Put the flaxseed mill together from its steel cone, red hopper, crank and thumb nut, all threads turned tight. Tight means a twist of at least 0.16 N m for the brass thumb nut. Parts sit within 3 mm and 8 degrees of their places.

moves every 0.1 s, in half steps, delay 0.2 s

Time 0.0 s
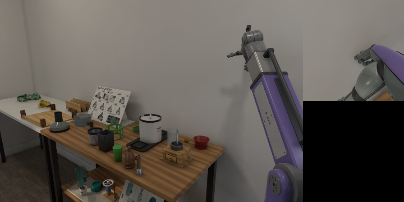C514 R614514533465533588590538521093t515490622i521603619m504605623r487605619l472601598e606507464

hold
B495500500
B482501500
B466502500
B457503500
B459503500
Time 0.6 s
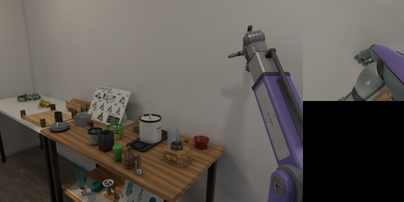C514 R619514525466533588590538521093t515490622i521603619m504605623r487605619l472601598e610507458

B470502500
B486501500
hold
hold
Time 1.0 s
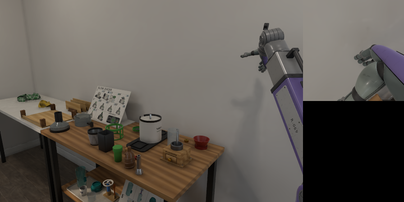C514 R625513515465533588590538521093t515490622i521603619m504605623r487605619l472601598e616507447

hold
hold
R500496500
R500488500e500488500
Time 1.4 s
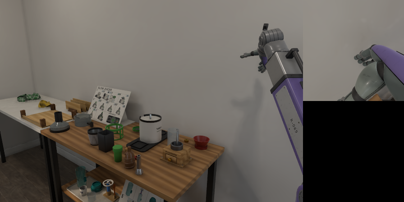C514 R624514516465533588590538521093t515490622i521603619m504605623r487605619l472601598e616507447

R500478500e500478500
R501466498e503468499
R500456500e499456502
R500446500e499448502
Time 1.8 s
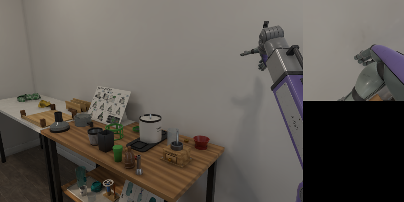C514 R624509516465533588590538521093t515490622i521603619m504605623r487605619l472601598e616503447

R500442500e500444500
R501456498e500458500
R501464498e500466500
R500462500e500462500
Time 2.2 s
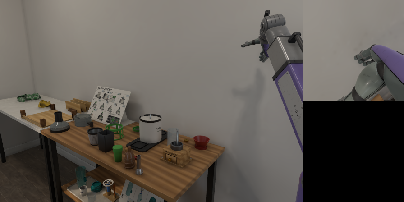C514 R624499516465533588590538521093t515490622i521603619m504605623r487605619l472602598e616492447

R502456501e500456500
R502452501e500452500
R501452498e500452500
R501450498e500452500
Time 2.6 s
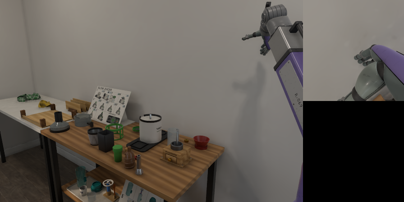C514 R624490516466533588590538521093t515490622i521603619m504605623r487605619l472601598e616484447

R500452500e498452499
R500454500e500454500
R500454500e498454499
R500452500e500452500
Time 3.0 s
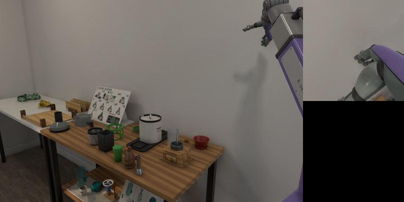C514 R624479516465533588590538521093t515490622i521603619m504605623r487605619l472601598e616474447

R500452500e503452499
R501454498e500454500
R501462498e501462498
R500470500e500470500
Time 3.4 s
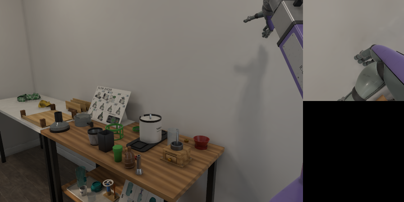C514 R624471516465533588590538521093t515490622i521603619m504605623r487605619l472602598e616464447

R500482500
hold
hold
hold
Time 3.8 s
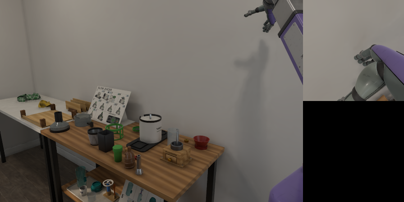C514 R624467516465533588590538521093t515490622i521603619m504605623r487605619l472602598e616460447

hold
R479518493499496497500t500503500i500497501m500497500r500497500l500498501
R456540486498490495500t500506500i500494502m500493500r500494500l500496502
R435560479496486494500t500509500i500492503m500491500r500491500l500493503
R427568477497484492500t500510500i500491502m500490500r500490500l500494503
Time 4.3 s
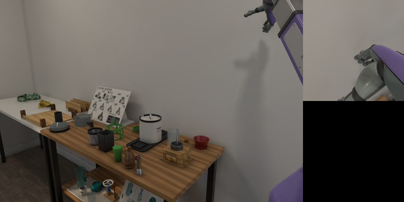C514 R621469515464534587590537522093t515492622i521602620m504603623r488603620l472600599e613464445

R422572479495482491500t500511500i500490502m500489500r500489500
R418574486495482491500t500511500i500490501m500489500r500489500l500497502
R413572502495482491500t500510500i500491501m500489500r500489500l501495502
R414568515495484491500t500508500i500490500m500489500r500489500l501493503
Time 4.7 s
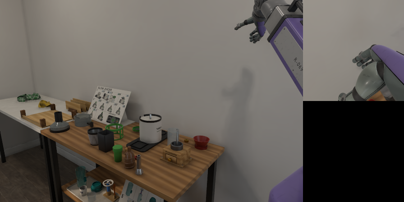C514 R605484511457538582589533532070t515505622i521590622m504590623r488590620l472594602e604477440

R411566520494484493500t500506500m500493500r500491500l500491503
R411564520494484493500t500505500i500495500m500495500r500496500l500491503
R409564515494482493500t500505500i500495500m500496500r500497500l500491502
R408566508496482494500t500499499i500497500m500498499l500496501
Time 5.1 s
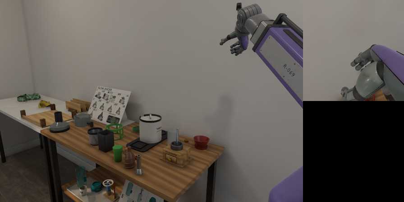C514 R587498513451544575587528540049t515515622i521579623m504578623r488578620l472585606e592487443

R409566502496484494500t501513497i500489499m500493499l500497501
R409564497497484492500t500498500i500499500m500499500
R409564493495484491500t500499500
R411566487495484491500t500499500i500502500m500501500
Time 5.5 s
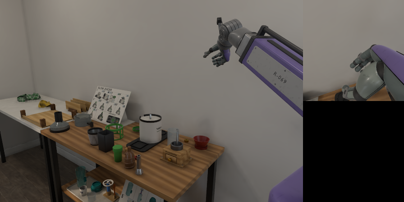C514 R567512514445548568583525549035t516522621i521571622m504573622r488576620l472578607e579497445

R413566484497484492500t500501500i500502500m500502500
R411566478497482492500m500501500
R414564476497482492500
R416566472499484493500
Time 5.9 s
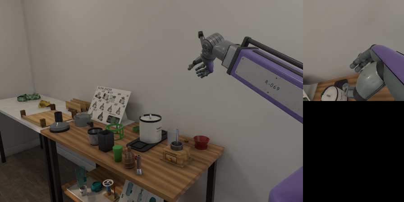C514 R548527512441553561579521558039t516520621i521574623m504575623r488576620l472577607e567508443

R416568467499484493500
R418568464500484491500
R421568461500482491500
R425570456498482490500
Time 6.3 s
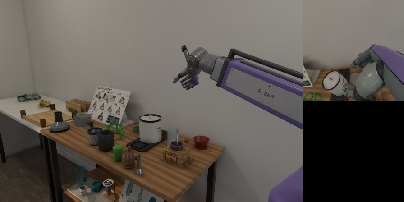C514 R529541505438557554573517566040t515520621i521575623m504575623r488576620l472577607e555519439

R429572454498482490500
R432572451500482491500
R434574447500482491500
R438574444498482490500
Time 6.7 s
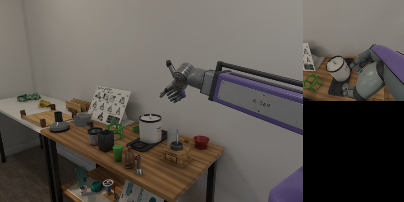C514 R513556496436562546565511575040t515520621i521575623m504575623r488576620l472577607e546530432

R442576444498480490500
R448580445498480490500
R457588451500480491500
R469594457500482491500
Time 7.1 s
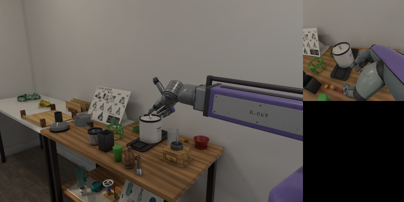C514 R500573485435566538556507583040t515520621i521575623m504575623r488576620l472577607e538543425

R484602468500482491500
R498608477501482489500
R507608485500484491500
R513600491502486492500
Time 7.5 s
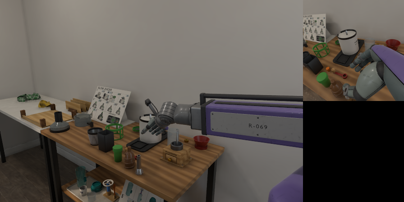C514 R494594476436570530545503589040t515520621i521575623m504575623r488576620l472577607e537559421

R513584495501490494500
R511564496500492496500
R505534498
R503510499
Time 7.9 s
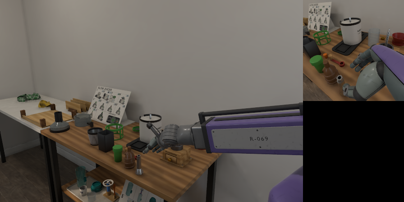C514 R495614474437573525537500593040t515520621i521575623m504575623r488576620l472577607e540573421

hold
hold
hold
hold
R504498502
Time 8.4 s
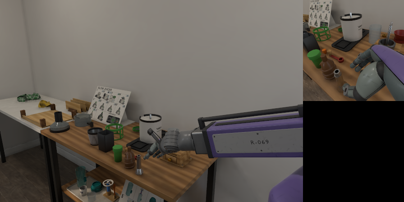C514 R496617474437574524535500593040t515520621i521575623m504575623r488576620l472577607e540574421

hold
R504496502
hold
hold
hold
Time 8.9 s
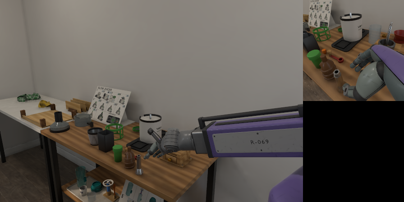C514 R496616474437574524536500593040t515520621i521575623m504575623r488576620l472577607e540574421

R490520511
R478542523
R473550529
R475542526
R476532518
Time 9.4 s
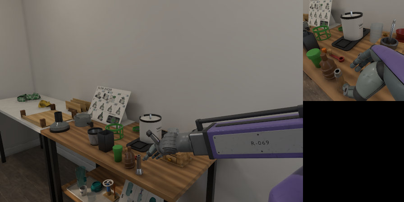C514 R493622477437574524535500594040t515520621i521575623m504575623r488576620l472577607e536580425

R476524513500498500500
R477518511
R478516510
R487510505
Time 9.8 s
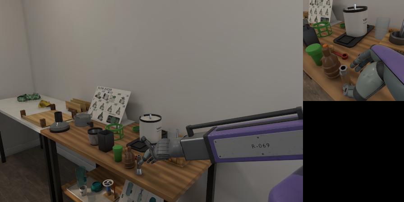C514 R487629481437574523535500594040t515520621i521575623m504575623r488576620l472577607e530586429

hold
hold
hold
hold
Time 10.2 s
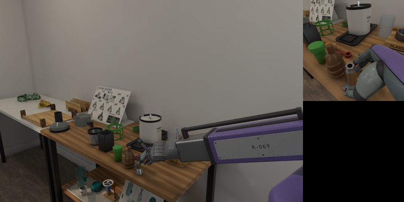C514 R485631482437574523535500594040t515520621i521575623m504575623r488576620l472577607e528587429

Rt500503500i500498500m500497500r500495500l500496500
Rt500504500i500496500m500496500r500494500l500494500
Rm500496500r500494500
Rt499503500i500497500m500496500r500494500l500495500
Rt499503500i500497500m500496500r500494500l500493500
Rt500503500i500497500m500496500r500494500l500493500
